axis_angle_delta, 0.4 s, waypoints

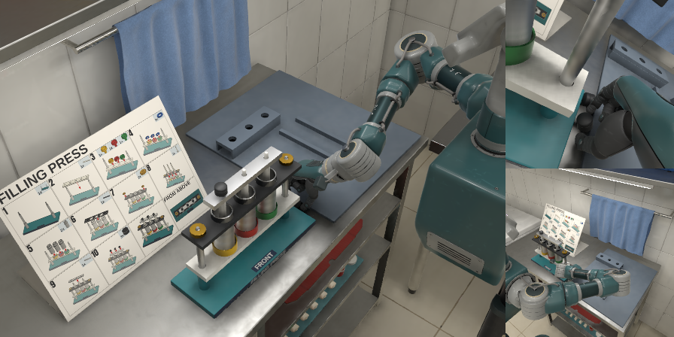R 439 4 20, 13 15 -98, 99 -6 12, 19, tips 15 23 124, 15 71 125, 7 43 74, -10 40 66, -21 39 59. Base. Camera -121 808 1036, 48 -55 -68, -76 -65 -1

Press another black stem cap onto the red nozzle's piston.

position: 0.0 0.0 0.0; gripper: 0.9; thumb: 0.0 0.7 0.0; index: 0.0 -0.7 0.0; middle: 0.0 0.0 0.0; ring: 0.0 0.0 -0.1; little: 0.0 0.0 0.0
base: 0.0 0.0 0.0
